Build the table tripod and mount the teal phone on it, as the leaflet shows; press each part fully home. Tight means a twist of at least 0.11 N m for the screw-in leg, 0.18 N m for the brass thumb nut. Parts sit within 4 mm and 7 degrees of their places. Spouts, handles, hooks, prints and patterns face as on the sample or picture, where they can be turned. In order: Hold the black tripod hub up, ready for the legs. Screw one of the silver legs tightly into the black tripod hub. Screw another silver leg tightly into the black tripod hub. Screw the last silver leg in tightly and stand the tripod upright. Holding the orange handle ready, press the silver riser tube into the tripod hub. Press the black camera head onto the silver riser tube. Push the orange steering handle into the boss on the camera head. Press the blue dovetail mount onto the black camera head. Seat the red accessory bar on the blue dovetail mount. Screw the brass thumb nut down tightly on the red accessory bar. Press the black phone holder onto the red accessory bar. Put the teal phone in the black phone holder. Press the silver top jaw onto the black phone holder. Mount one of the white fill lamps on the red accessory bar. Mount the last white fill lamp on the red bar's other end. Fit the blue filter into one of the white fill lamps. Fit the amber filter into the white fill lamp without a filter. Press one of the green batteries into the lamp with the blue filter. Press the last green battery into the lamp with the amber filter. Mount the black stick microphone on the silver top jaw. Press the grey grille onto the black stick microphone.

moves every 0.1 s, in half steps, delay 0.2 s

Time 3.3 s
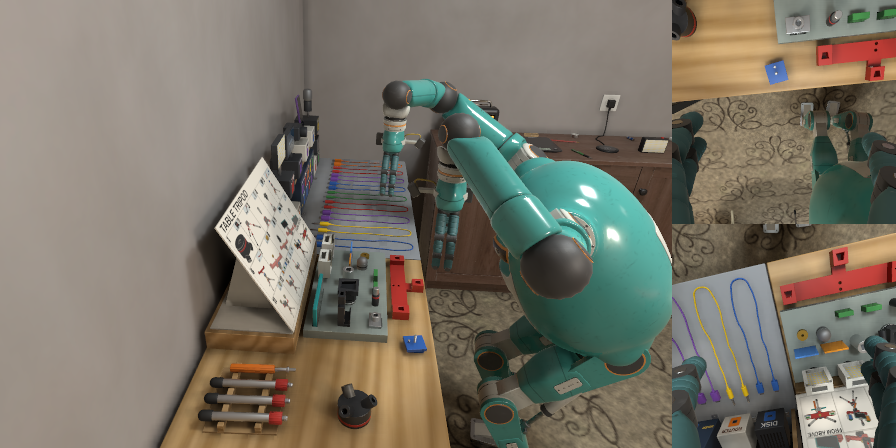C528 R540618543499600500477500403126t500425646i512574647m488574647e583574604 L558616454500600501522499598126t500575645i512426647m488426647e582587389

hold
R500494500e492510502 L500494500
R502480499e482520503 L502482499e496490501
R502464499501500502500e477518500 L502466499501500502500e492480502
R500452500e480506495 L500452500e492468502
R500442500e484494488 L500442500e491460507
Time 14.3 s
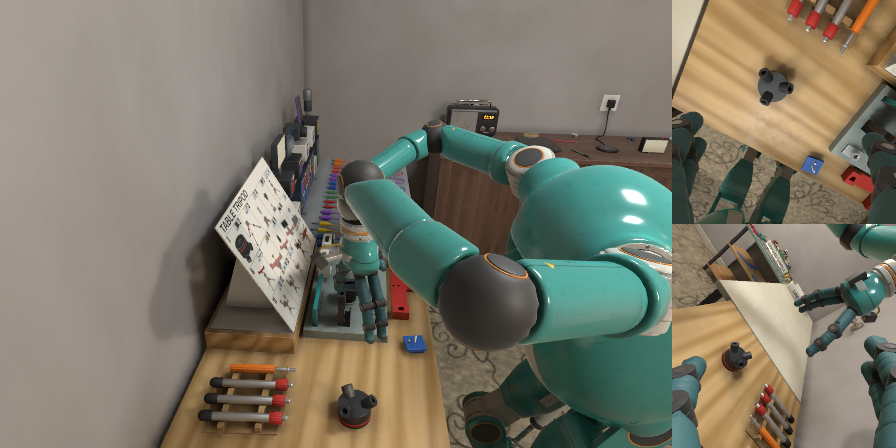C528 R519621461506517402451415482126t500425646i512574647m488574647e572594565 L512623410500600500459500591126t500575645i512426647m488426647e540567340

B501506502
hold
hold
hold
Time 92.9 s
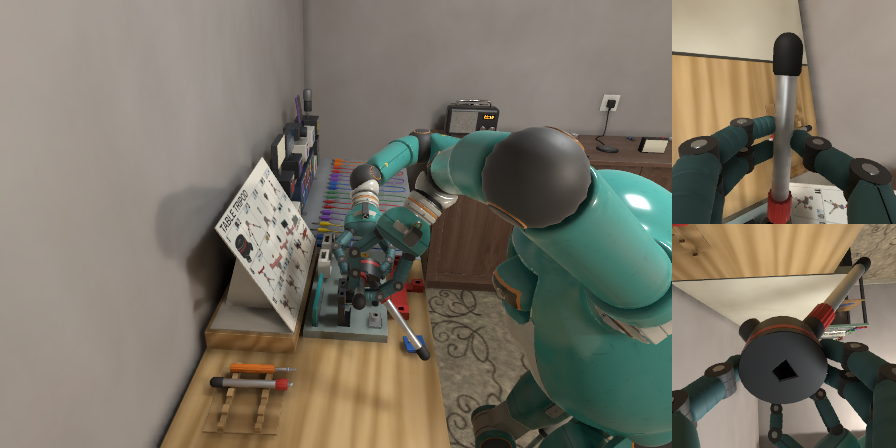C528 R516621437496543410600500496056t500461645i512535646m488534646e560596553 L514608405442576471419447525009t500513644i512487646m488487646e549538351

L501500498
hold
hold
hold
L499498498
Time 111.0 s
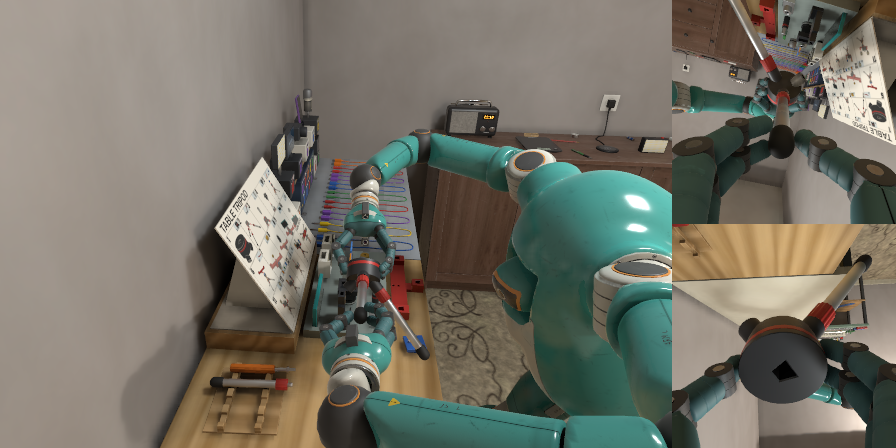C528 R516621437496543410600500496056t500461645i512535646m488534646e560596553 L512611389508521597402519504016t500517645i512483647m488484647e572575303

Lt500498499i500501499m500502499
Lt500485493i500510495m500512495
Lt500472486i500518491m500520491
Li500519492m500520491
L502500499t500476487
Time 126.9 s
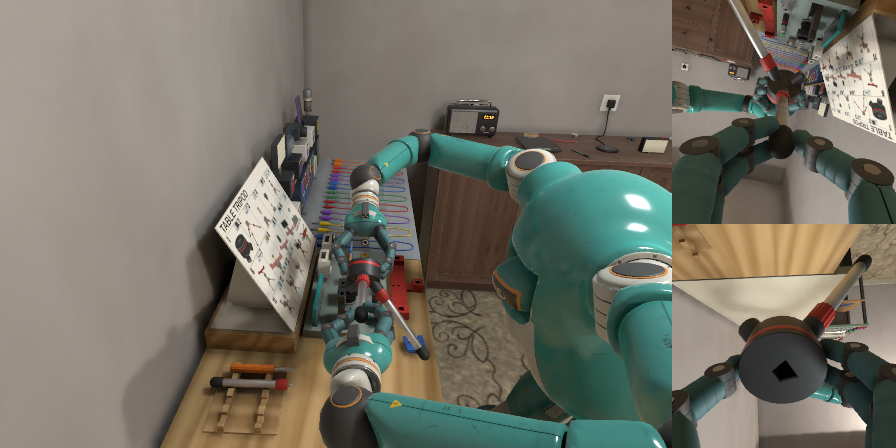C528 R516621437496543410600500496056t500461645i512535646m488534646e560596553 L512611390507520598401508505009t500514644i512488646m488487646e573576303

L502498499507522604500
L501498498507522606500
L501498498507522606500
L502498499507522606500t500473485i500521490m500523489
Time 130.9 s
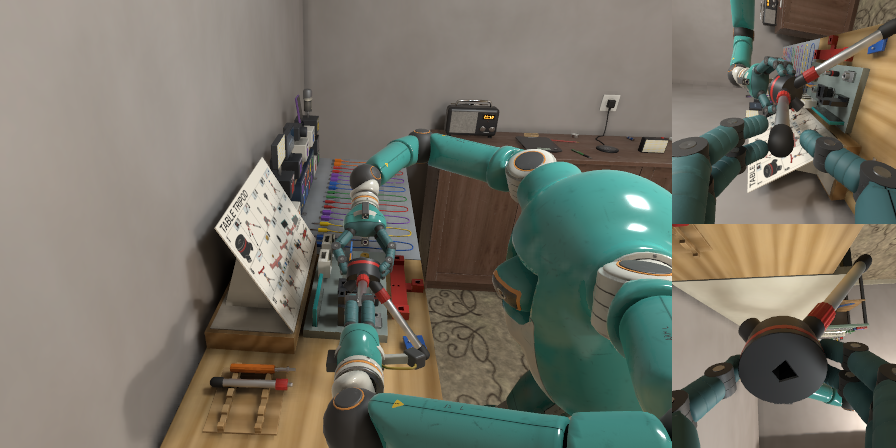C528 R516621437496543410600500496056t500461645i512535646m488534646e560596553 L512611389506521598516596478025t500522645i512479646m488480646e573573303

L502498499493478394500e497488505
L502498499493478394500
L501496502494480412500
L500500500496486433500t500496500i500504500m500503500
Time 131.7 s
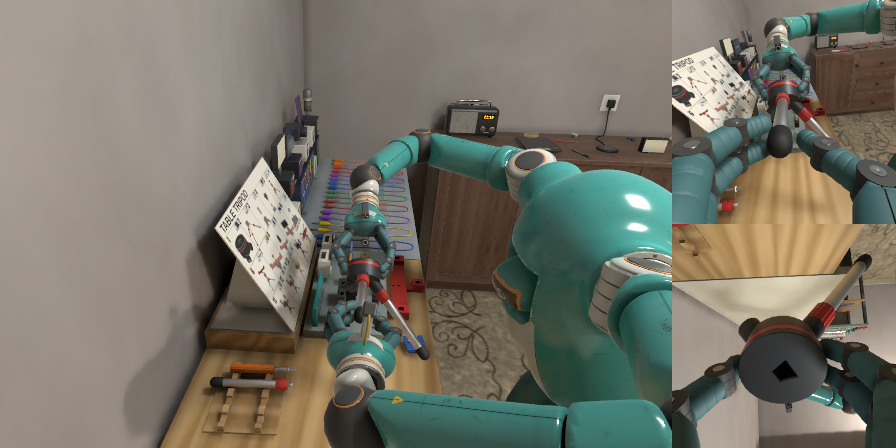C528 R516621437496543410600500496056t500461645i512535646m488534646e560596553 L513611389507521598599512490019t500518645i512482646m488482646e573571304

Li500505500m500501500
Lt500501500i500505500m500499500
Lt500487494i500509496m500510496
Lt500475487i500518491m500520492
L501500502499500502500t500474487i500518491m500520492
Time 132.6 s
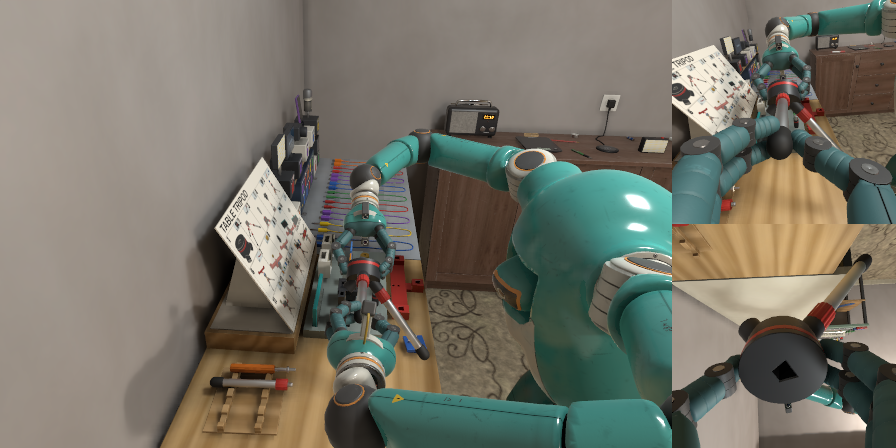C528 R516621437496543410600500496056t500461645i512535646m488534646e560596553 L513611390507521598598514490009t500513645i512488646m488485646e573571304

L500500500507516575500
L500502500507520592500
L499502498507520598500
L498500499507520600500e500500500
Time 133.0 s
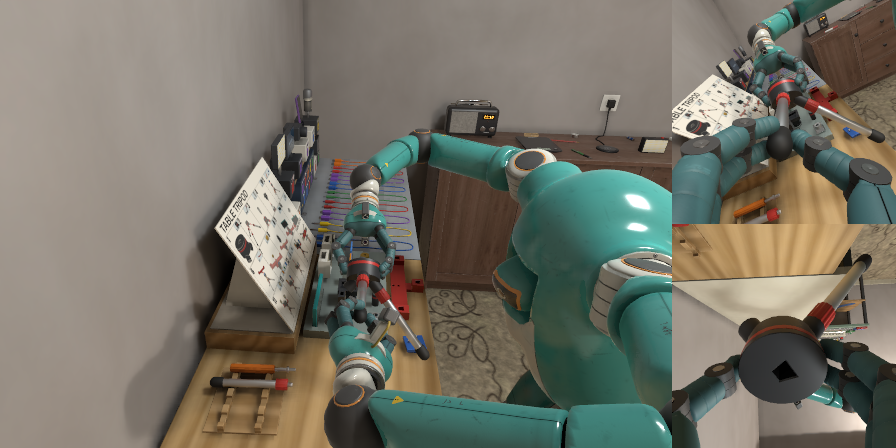C528 R516621437496543410600500496056t500461645i512535646m488534646e560596553 L513611390507521598581556482009t500513645i512488646m488485646e573572304

L498500501506522602500
L498500501506522602500
L498502501507522600500
L498500499507520600500
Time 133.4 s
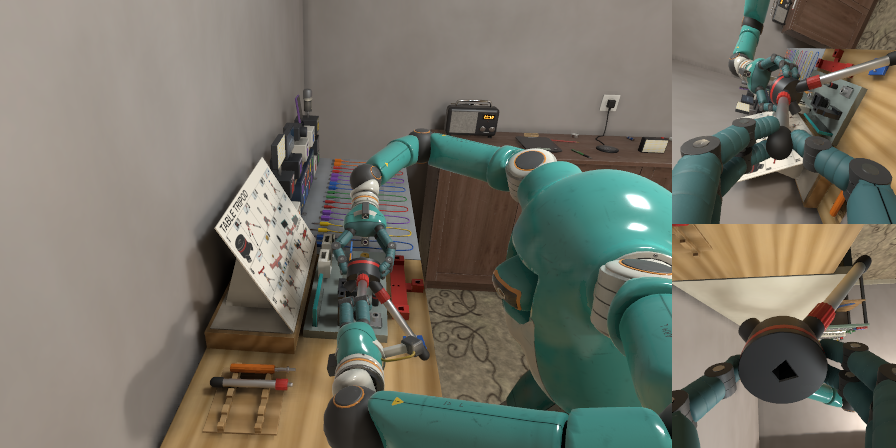C528 R516621437496543410600500496056t500461645i512535646m488534646e560596553 L513611390507521598519596478009t500513645i512488646m488485646e573572303

L498498499506520602500
L498498501506522602500
L500498500507522600500e500500500
L500498500507520600500
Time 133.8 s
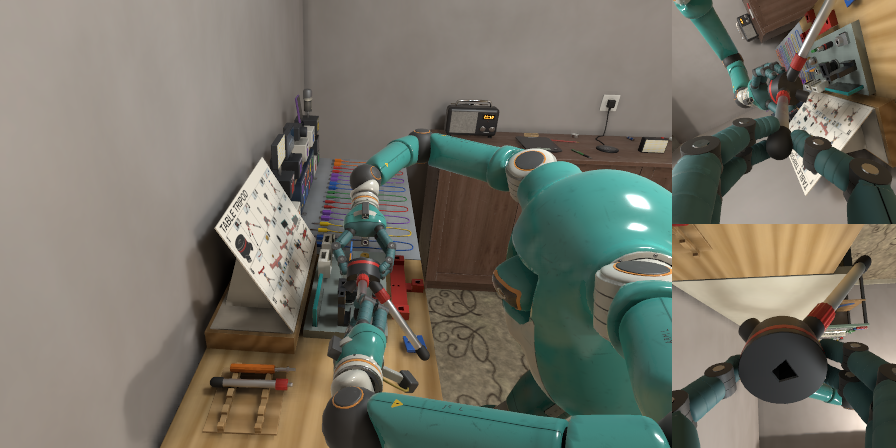C528 R516621437496543410600500496056t500461645i512535646m488534646e560596553 L512611390506521598446583486009t500513645i512488646m488485646e573574303

L498498501508520602500
L500500500506520600500
L500498500506520600500
L500496500507522600500
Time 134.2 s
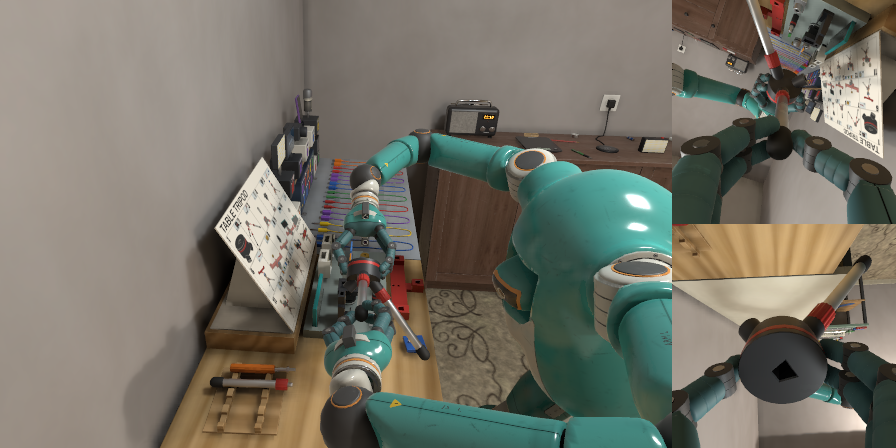C528 R516621437497543410600500496056t500461645i512535646m488534646e560596553 L512611390507520598403525502009t500513645i512488646m488485646e572575303

L500498500508522602500
L502498499507520598500e502500499
L502498499505514576500
L502496499504510551500
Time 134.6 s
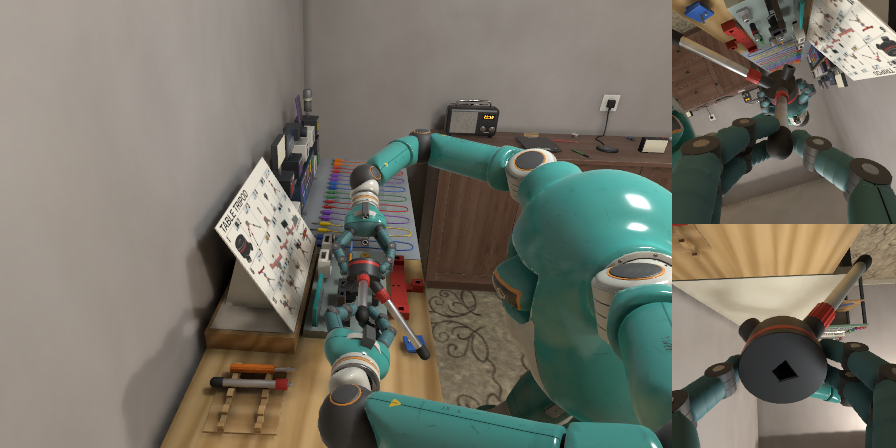C528 R516621437497543410600500496056t500461645i512535646m488534646e560596553 L512611390507520598413454516009t500513645i512488646m488485646e572577302

L502498499503508539500
L500500500504508536500
L500500500504506536500
L502500499504506536500
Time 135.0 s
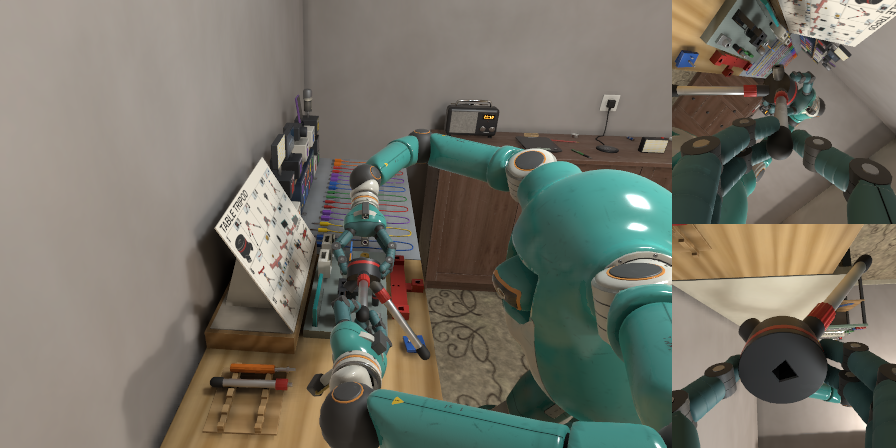C528 R516621437497543410600500496056t500461645i512535646m488534646e560596553 L512610390507521598439424521009t500513645i512488646m488485646e573577302

L502498499502508535500
L502498499502508535500
L500500500504508536500
L501500498504506536500
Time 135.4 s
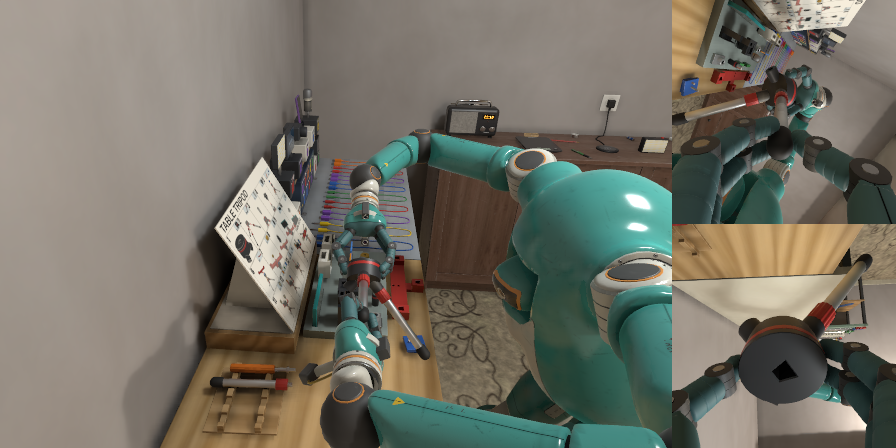C528 R516621437497543410600500496056t500461645i512535646m488534646e560596553 L512610390508521598462410522009t500513645i512488646m488485646e573577302

L501500498503506534500
L502498499502508537500t500474485i500520490m500523489
L500498500502508537500t500471483i500522489m500525488
L500500500503508534500t500469480i500525487m500528486
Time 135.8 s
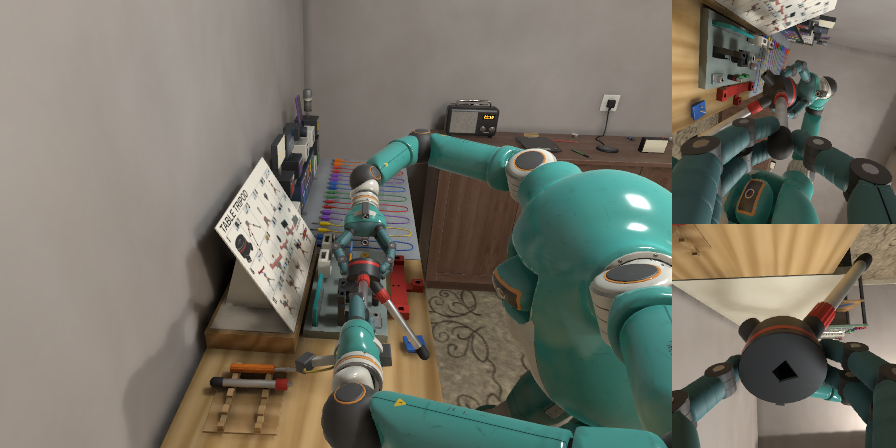C528 R516621437497543410600500496056t500461645i512535646m488534646e560596553 L512610390507521598488403521009t500513645i512488646m488485646e573578302

L502500499503506526500
L502498499503504518500e501492502
L501500498501502512500m500527486
L500498500501502512500
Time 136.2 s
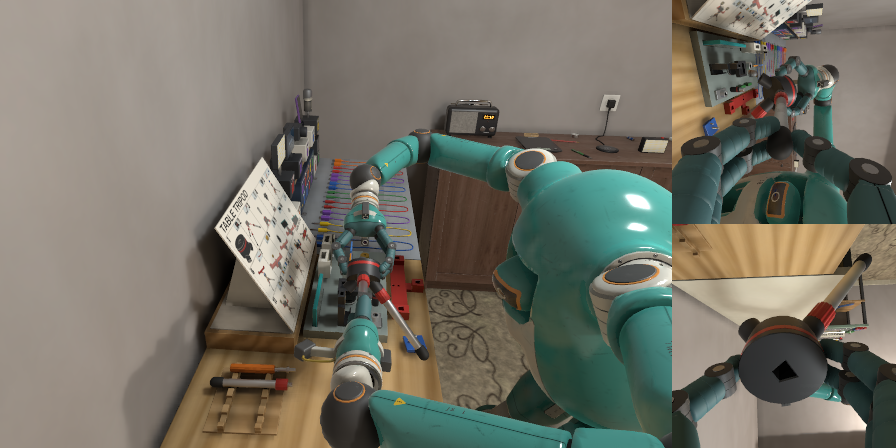C528 R516621437497543410600500496056t500461645i512535646m488534646e560596553 L512610390508521598510403520009t500512644i512489646m488485646e573578302

L499500498501502512500
L501500498502502514500
L502500499502504514500
L502500499501504512500
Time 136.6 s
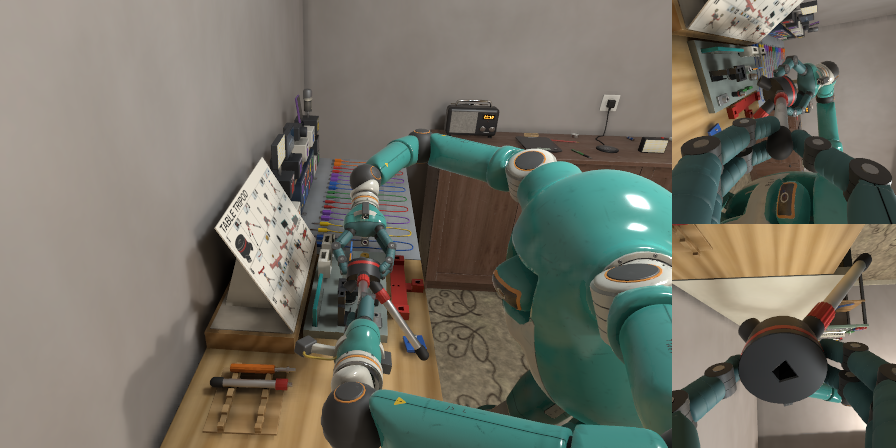C528 R516621437496543410600500496056t500461645i512535646m488534646e560596553 L512610390507521598519404519008t500512644i512489646m488486646e573577302

L499500498501502512500
L499500498502502514500
L502498499502502514500
L500500500499500498500
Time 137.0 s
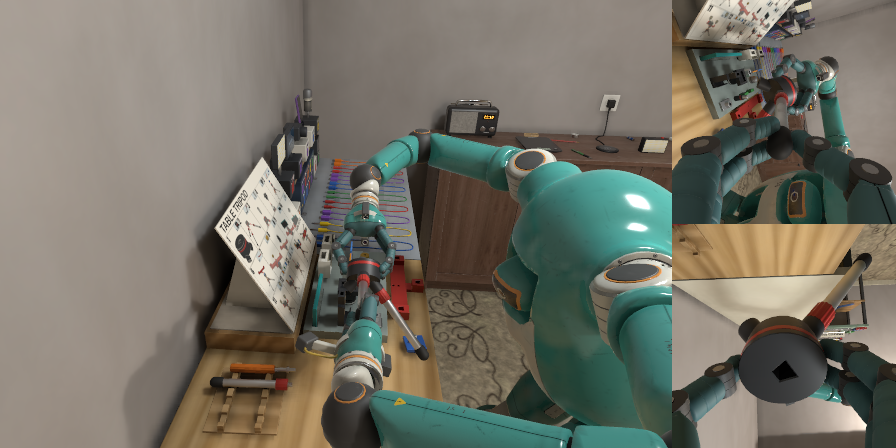C528 R516621437496543410600500496056t500461645i512535646m488534646e560596553 L513610390507521598527405518008t500512644i512489646m488486646e573578302

hold
hold
R500498500
hold
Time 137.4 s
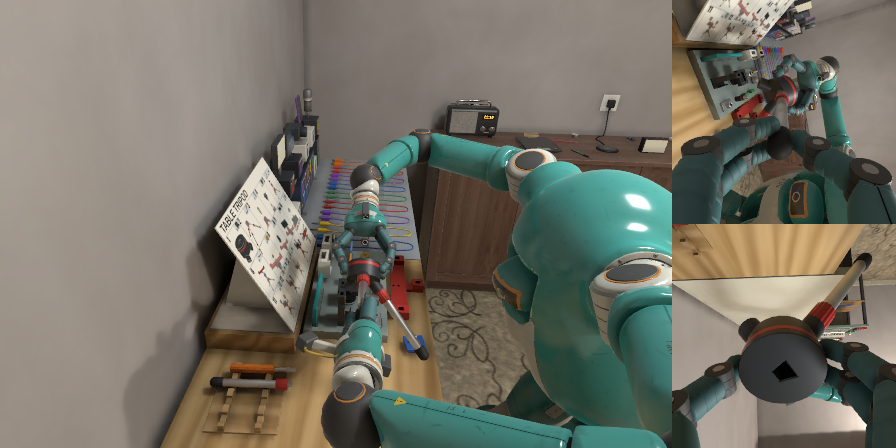C528 R516621437496543410600500496056t500461645i512535646m488534646e560596553 L512611390507521598528406518008t500512644i512489646m488486646e573578302

Lt500474486i500520490m500522490
Lt500490496i500508497m500509497
Lt500501500i500499500m500499500
Lt500502500i500498500m500498500
Lt500503500i500497500m500497500
Lt500503500i500497500m500496500
Lt500510500i500488500m500490500
Li500487500m500490500
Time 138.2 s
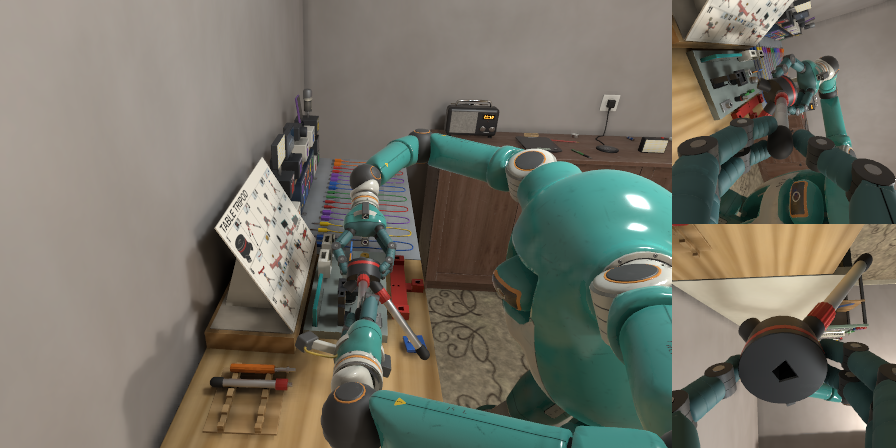C528 R516621437497543410600500496056t500461645i512535646m488534646e560596553 L512610390507521598528406518014t500516645i512486646m488483646e573578302

Li500488500m500494500
Li500496500m500499500
Li500500501
Li500502500
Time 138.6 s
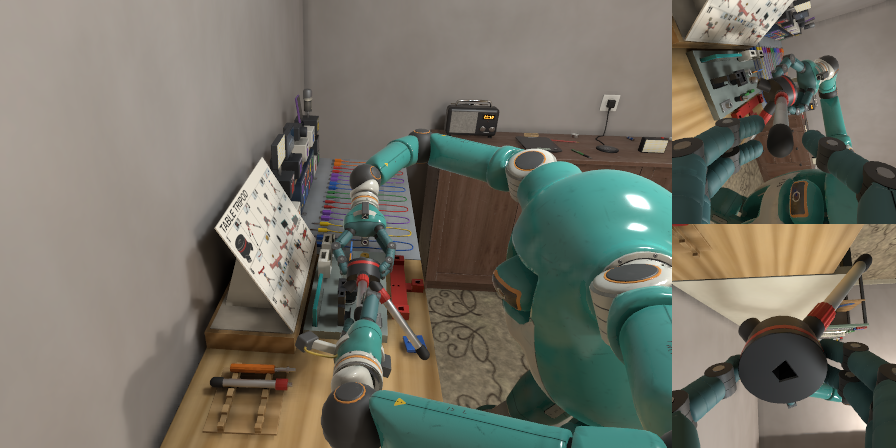C528 R516621437496543410600500496056t500461645i512535646m488534646e560596553 L512610390507521598528406518033t500525645i512474646m488474646e573578302

hold
Li500501500
hold
L501498498
L499496482
L496494464t500498501i500503500m500502501
L480504460498500501500t500497500m500502500
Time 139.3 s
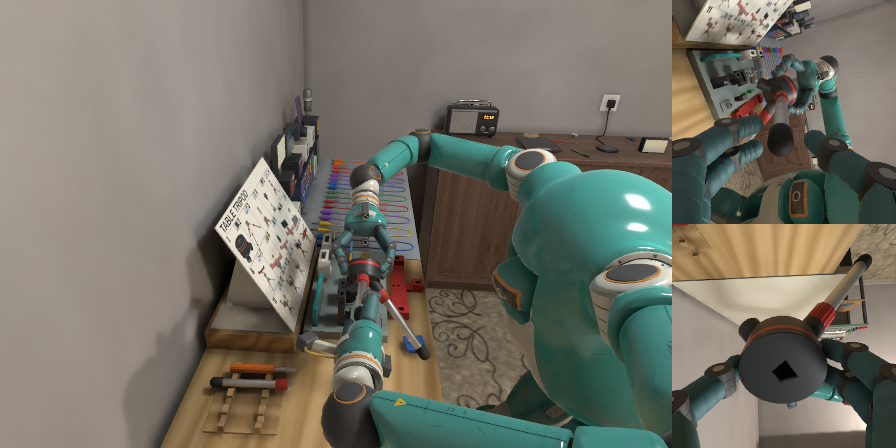C528 R516621437496543410600500496056t500461645i512535646m488534646e560596553 L513610389507521598528406518034t500525645i512475647m488475646e573578302

L460520468492498500500t500487496i500511497m500510498
L447536496481496497500t500498500i500502500m500502500
L443546525468494497500t500489497i500508498m500509498
L444546539460494499500t500505502i500497501m500498501
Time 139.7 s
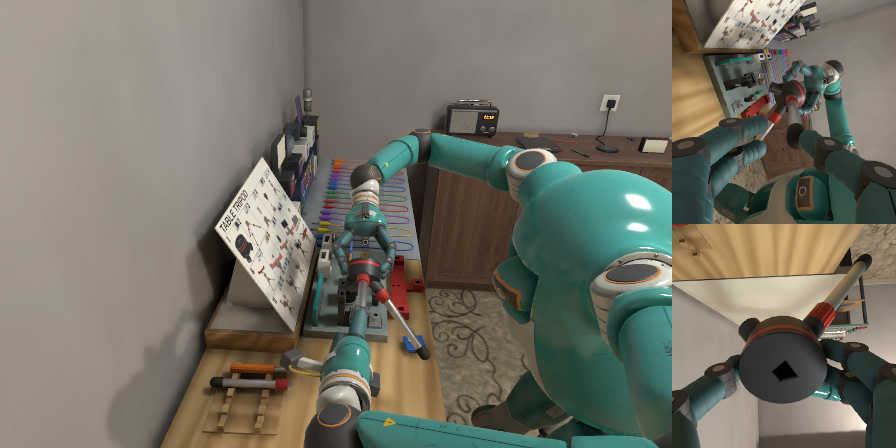C528 R516621437496543410600500496056t500461645i512535646m488534646e560596553 L507613382506525597528407522021t500519644i512481646m488480646e572579302

L447544540456492498500i500497501e447486534
L451544541454490499500
R500498500499500502500 L451544541452488499500
L452548543452488499500
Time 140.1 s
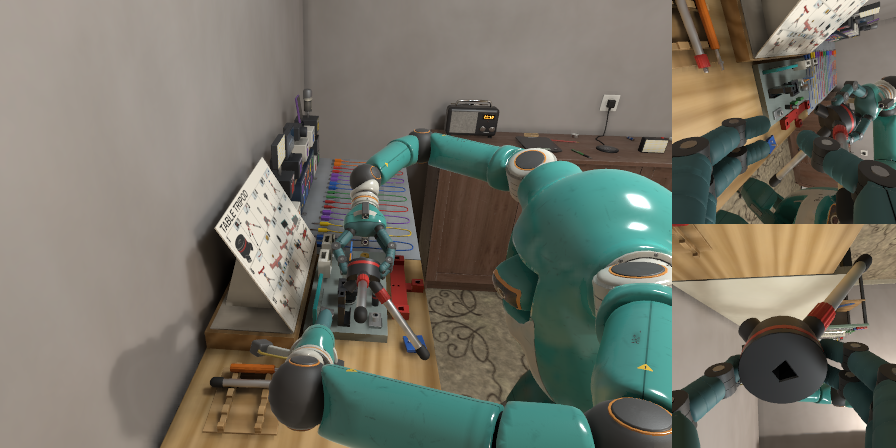C528 R516620437496543410600500496056t500461645i512535646m488534646e560596553 L495623390503551586525417549024t500520645i512480646m488480646e561579308

L452542543454488500500
L452544543454488500500
L454544542454488500500
L452544543452486501500
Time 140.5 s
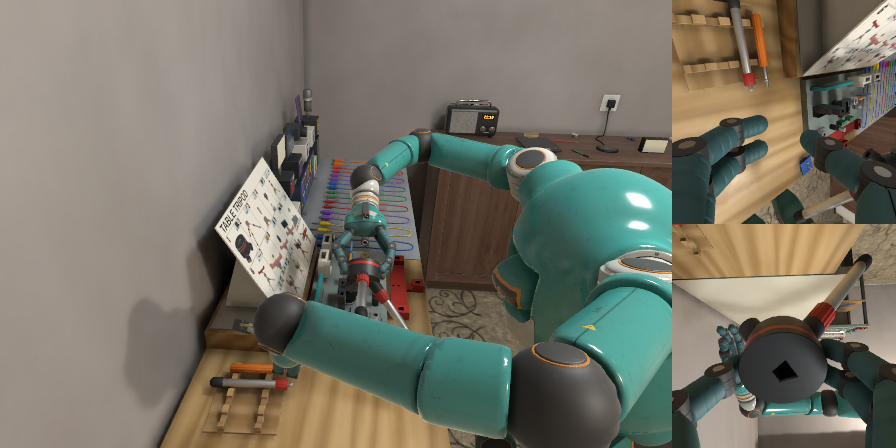C528 R516621437496543410600501496056t500461645i512535646m488534646e561596553 L484633399497577564519438576026t500522645i512479647m488479646e549575319

L452546543453486503500e441474606
L454546544455486502500e445482615
L456548542455488502500e453494621
L454550544457488504500
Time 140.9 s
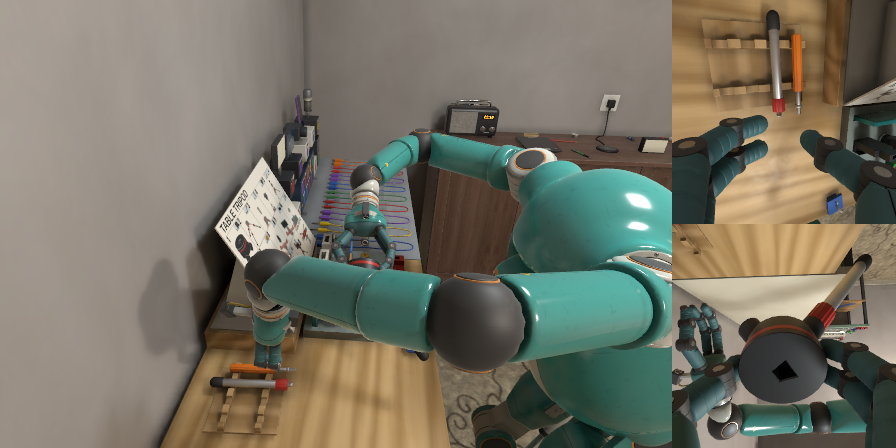C528 R516621437496543410600501496056t500461645i512535646m488534646e561596553 L474644408492594534512467594026t500522645i512479647m488479646e536570339

L454556544462488505500
L458556537474492505500
L466558528486496502500
L479552514
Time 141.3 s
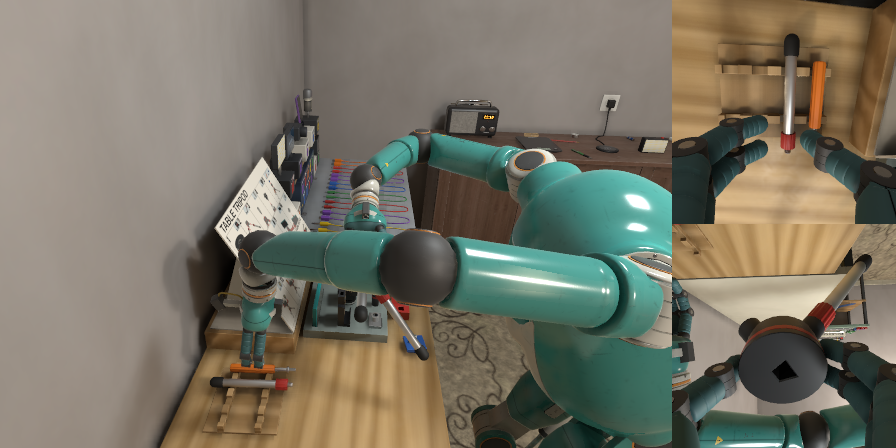C528 R516621437496543410600501496056t500461645i512535646m488534646e560596553 L464655416488599505504496600026t500522645i512479647m488479646e527573366

L491538507498500501500
L498520499
hold
hold
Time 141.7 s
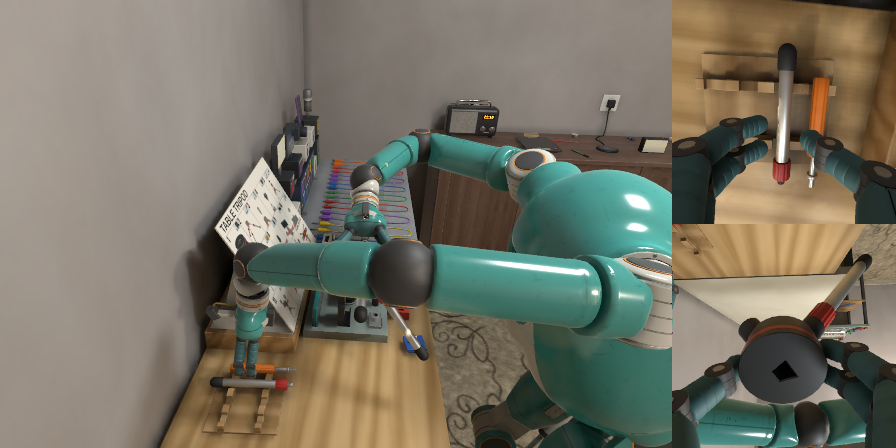C528 R516621437496543410600501496056t500461645i512535646m488534646e560596553 L461665419488599500503500600026t500522645i512479647m488479646e525583377

hold
R500500500501494512500 L499518502
R502500499501486527500 L497538503
R500498500502478545500 L496548501
R501498502503472562500 L496542499
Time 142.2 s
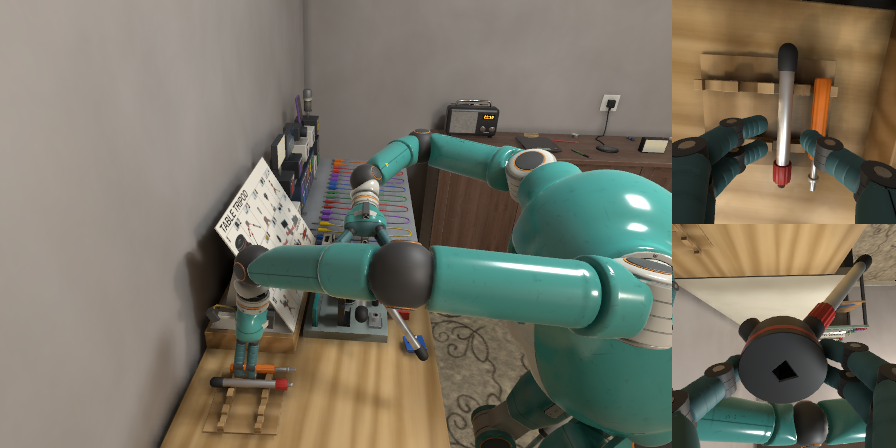C528 R516621437496543410600504497056t500461645i512535646m488534646e560596553 L460667419488599500503500600026t500522645i512479647m488479646e525584377

R502498499503466578500 L496536501
R502498499504460588500 L496528501501500502500
R500496500505458592500 L498516501
R501498502506458594500 L500506500
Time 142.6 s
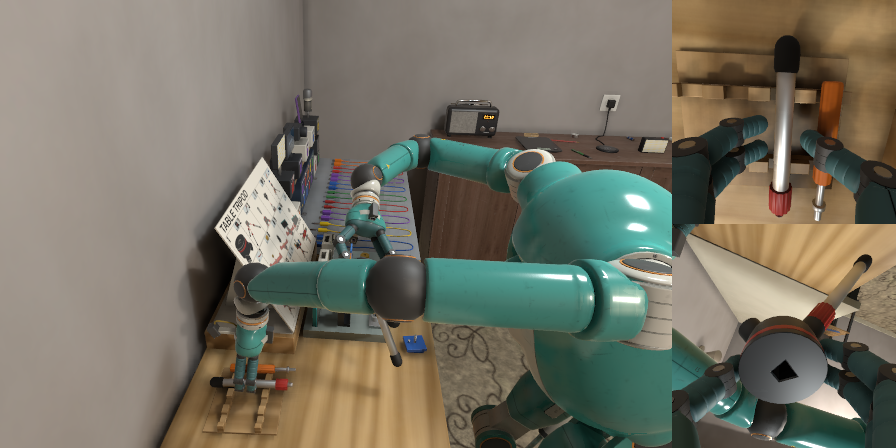C528 R517621437495544410587545517056t500461645i512535646m488534646e561601553 L459676419488599500503500600026t500522645i512479647m488479646e525591380

R502498499505458592500
R502498499507458590500e501518498 Lt500502501
R500498500506462581500
R500498500506468571500 Lt500503501
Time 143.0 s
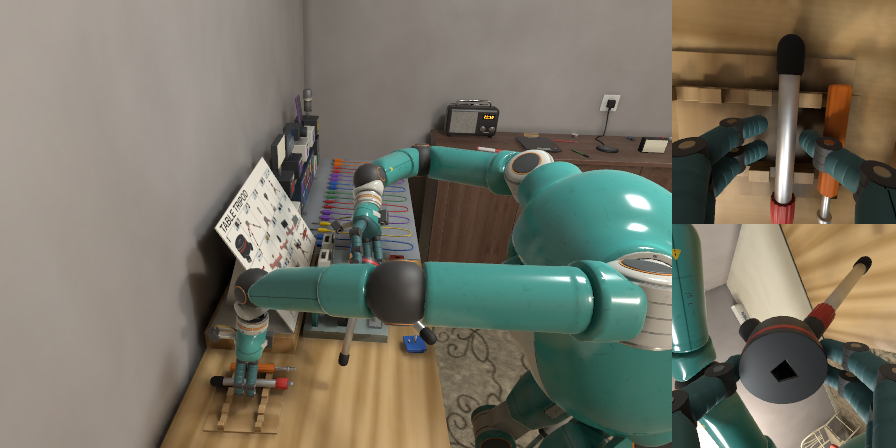C528 R517621437493544410530587540056t500462645i512535646m488534646e561607552 L459678419487599501503500600025t500521645i512479647m488479646e525592380

R502498499506474559500
R501498502505478548500
R501498502502482535500
R500500500500488523500 Lt500502500
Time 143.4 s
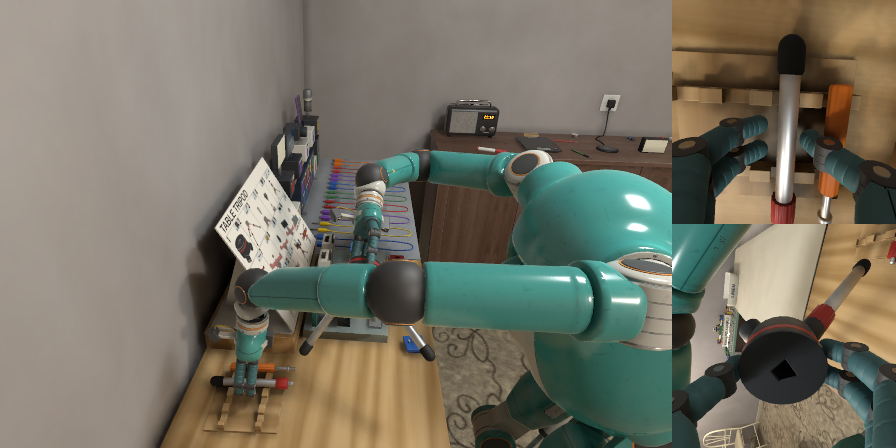C528 R517621437491544411478586545056t500462645i512535646m488534646e561610552 L459678419487599501503500600026t500522646i512479647m488479646e525592380

R500498500501494512500
hold
hold
hold
